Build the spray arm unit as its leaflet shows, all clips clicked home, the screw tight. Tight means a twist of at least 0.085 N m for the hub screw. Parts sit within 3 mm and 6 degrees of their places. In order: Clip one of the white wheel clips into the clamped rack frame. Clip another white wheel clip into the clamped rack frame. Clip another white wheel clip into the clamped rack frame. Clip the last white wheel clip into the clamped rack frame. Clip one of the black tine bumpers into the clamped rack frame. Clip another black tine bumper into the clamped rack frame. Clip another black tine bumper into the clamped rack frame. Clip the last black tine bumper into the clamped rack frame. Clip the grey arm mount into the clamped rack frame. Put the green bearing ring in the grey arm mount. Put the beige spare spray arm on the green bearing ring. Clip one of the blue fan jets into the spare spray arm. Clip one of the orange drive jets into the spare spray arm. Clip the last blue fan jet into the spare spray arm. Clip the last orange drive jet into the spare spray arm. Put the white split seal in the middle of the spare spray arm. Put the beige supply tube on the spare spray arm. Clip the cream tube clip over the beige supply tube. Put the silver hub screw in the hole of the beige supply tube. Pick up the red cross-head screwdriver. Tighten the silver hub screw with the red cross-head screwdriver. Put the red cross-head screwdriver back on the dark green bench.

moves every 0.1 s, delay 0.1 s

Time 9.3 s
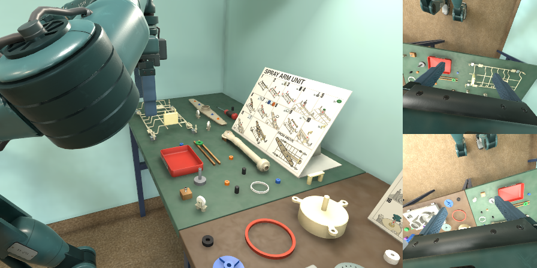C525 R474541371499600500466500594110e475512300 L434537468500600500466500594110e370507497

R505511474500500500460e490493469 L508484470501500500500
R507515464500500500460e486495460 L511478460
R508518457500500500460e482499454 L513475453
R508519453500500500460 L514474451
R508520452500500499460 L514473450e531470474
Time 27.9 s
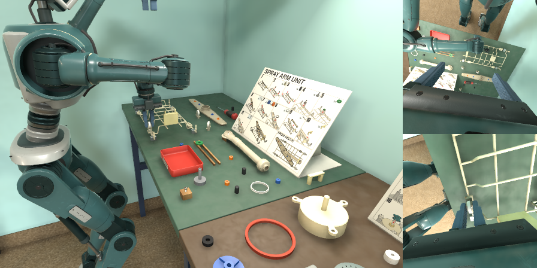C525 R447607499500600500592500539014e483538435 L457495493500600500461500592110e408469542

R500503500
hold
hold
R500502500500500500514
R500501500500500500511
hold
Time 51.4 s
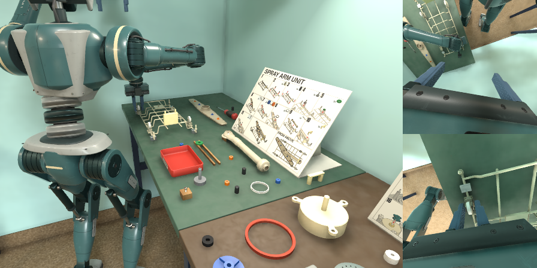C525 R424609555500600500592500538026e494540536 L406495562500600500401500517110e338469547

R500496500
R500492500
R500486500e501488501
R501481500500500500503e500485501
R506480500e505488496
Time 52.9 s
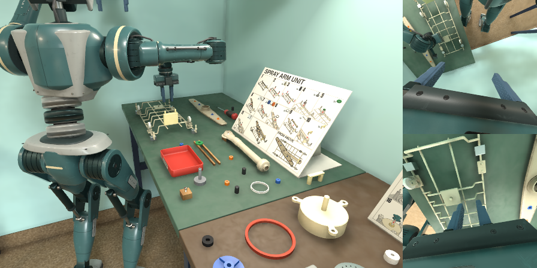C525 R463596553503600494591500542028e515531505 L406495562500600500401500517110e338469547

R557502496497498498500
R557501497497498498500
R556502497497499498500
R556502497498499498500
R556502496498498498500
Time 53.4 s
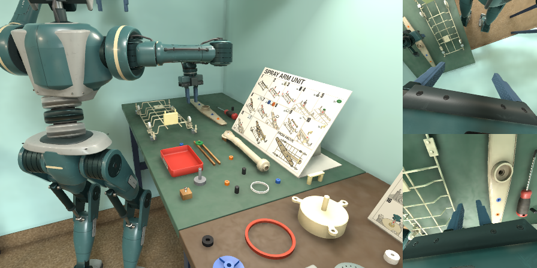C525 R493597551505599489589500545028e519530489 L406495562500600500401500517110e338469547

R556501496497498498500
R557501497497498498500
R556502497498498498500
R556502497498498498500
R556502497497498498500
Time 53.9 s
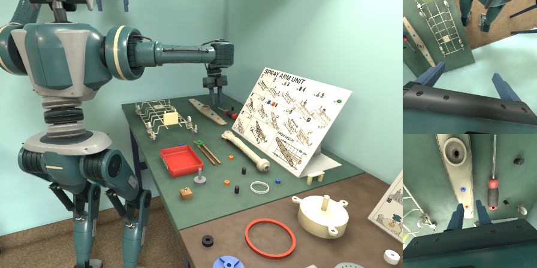C525 R523598549508599485588500548028e519531483 L406495562500600500401500517110e338469547

R555502497497498498500
R556502497498498498500e499498514 Le501500500
R555502498498498498500
R553501498498498498500
R548503498498498498500
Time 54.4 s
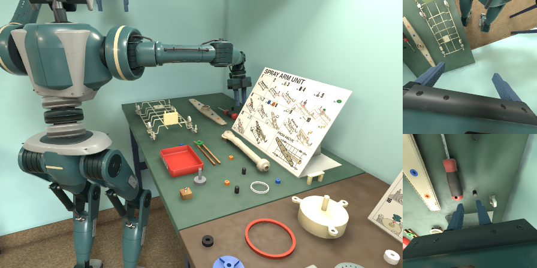C525 R555599546511598481586501551028e518531492 L406495562500600500401500517110e338469547

R537505499
R524507500499499498500
R511507501
R503506501
hold
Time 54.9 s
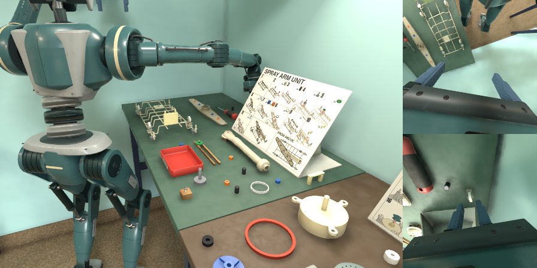C525 R570602545513597479585500553028e517534500 L406495562500600500401500517110e338469547

hold
hold
R500506501
R501512501500500501500
R502519499
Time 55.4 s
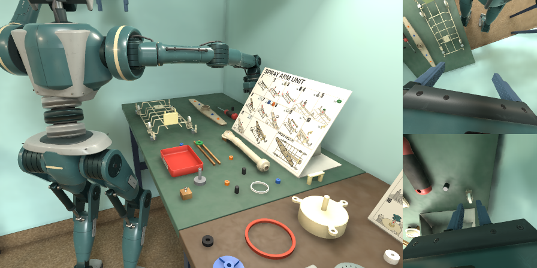C525 R570603546514597479585499553028e516534500 L406495562500600500401500517110e338469547

R503521497
R502517497
R502511498
hold
hold
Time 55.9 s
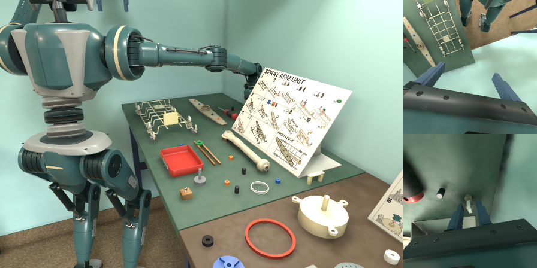C525 R571612545513597479585500553028e515538503 L406495562500600500401500517110e338469547

hold
R500500500500500500471
hold
hold
hold
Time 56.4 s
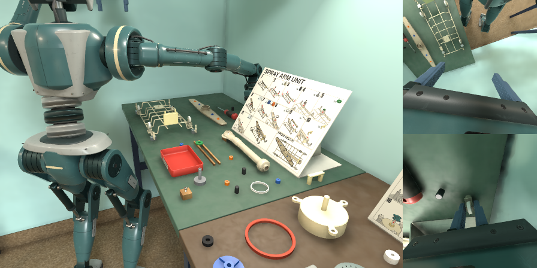C525 R571612545513597479585500553016e515538503 L406495562500600500401500517110e338469547

hold
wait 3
R500496500
R500491500
R500484500
R500479500
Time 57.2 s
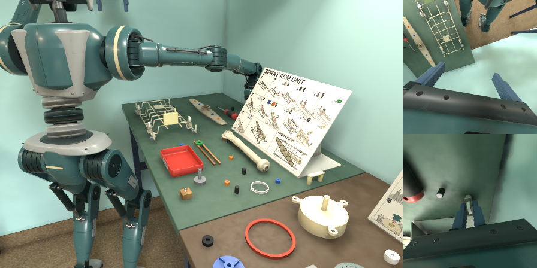C525 R571611545513597479585500553014e515537503 L406495562500600500401500517110e338469547

R498477500500498500500
R495479501500495500500
R489485503500491500500
R484492505500487500500
R480497506500483500500
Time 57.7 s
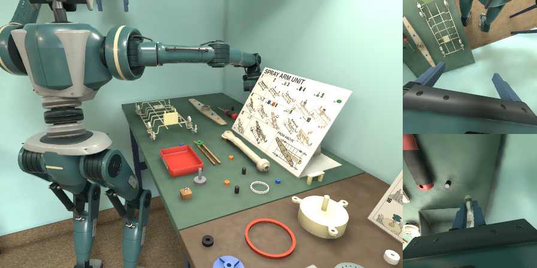C525 R567600546515597481579500561014e518532495 L406495562500600500401500517110e338469547

R479499506500481500500
R478499507500481500500
R478500507500482500500
R477500507500482500500
R477500506500481500500
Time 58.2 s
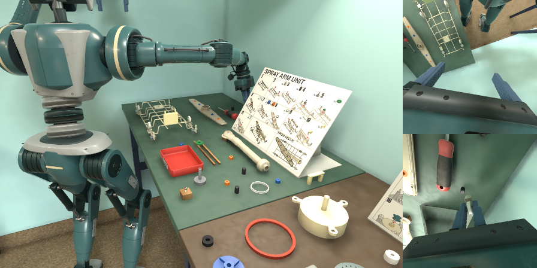C525 R556600549521597487555500584014e519531487 L406495562500600500401500517110e338469547

R477500506500481501500
R477500506499481501500
R477500507499481500500
R477500507500481500500
R477501506500481500500
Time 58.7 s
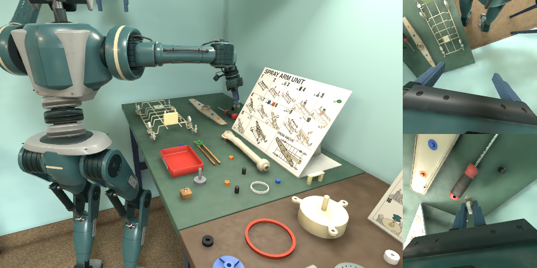C525 R545599552524597493526500597014e519531484 L406495562500600500401500517110e338469547

R477501506500481500500
R477500507500481500500
R477500507500481501500
R477500507500481501500
R477500507500481500500
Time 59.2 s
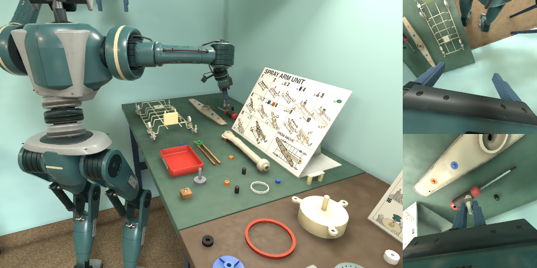C525 R532600556524597503487500599014e519531481 L406495562500600500401500517110e338469547

R476500507500481500500
R476500507500481500500
R476500507500481500500
R476500507500481500500e500496503 Le500500500
R475500507500481500500
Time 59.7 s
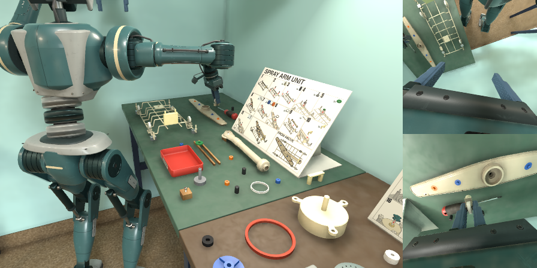C525 R519600560522597511454500589014e519531482 L406495562500600500401500517110e338469547

R476499507500481500500
R476501506500481500500
R475501506500481500500
R475500506500481500500
R476500507500481500500
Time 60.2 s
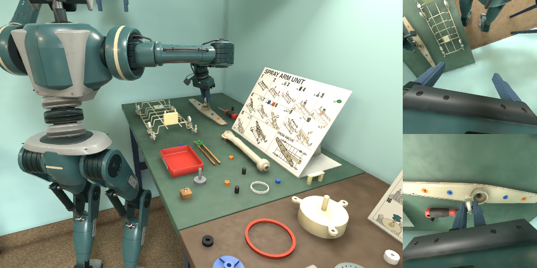C525 R506600563517597518426500568014e519531484 L406495562500600500401500517110e338469547

R476500506500481500500
R476500506500481500500
R475500506500481500500
R475500506500481500500
R475500506499481500500
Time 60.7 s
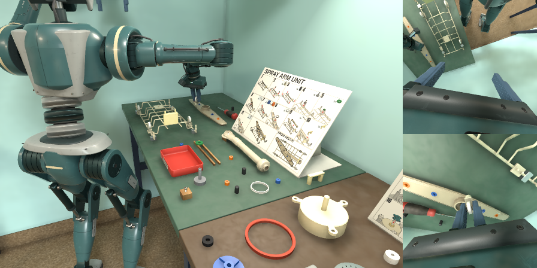C525 R495600566511597523409500541014e519531487 L406495562500600500401500517110e338469547

R475501506499481500500
R475501506500481501500
R476500506500481501500
R476500505500481500500
R475500506500481500500
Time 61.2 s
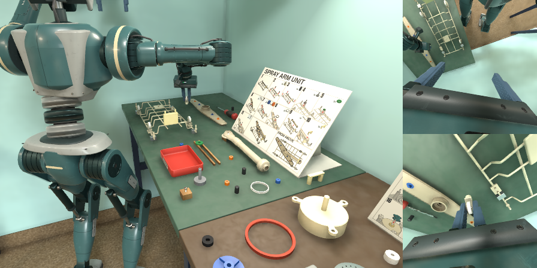C525 R482600570502597525400500508014e518531493 L406495562500600500401500517110e338469547

R475501506500481500500e497497516
R475501506500481500500
R476502505500482500500
R480503504500484500500
R488502502500490500500
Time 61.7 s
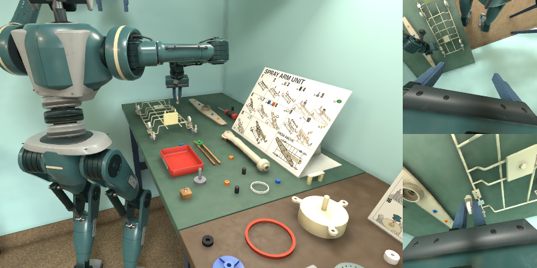C525 R468601573493597523405500470014e516531503 L406495562500600500401500517110e338469547

hold
R499500500
hold
hold
R497503500500498500500
R495507501500496500500
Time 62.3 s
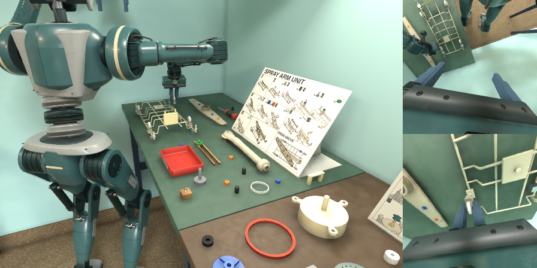C525 R465601573491597523406500465014e515531504 L406495562500600500401500517110e338469547

R496507501500496500500
R498505501
hold
R500501500
hold
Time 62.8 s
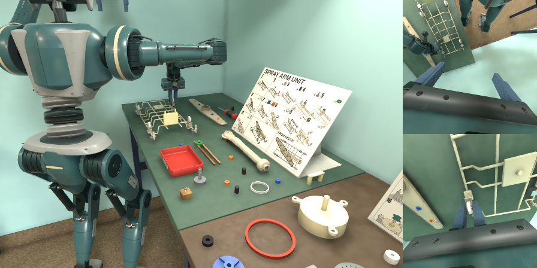C525 R464604574490597523408500461014e515532505 L406495562500600500401500517110e338469547

hold
R500501500
R500504501
R500505502500501500500
R500505501
R500505500
R500505500
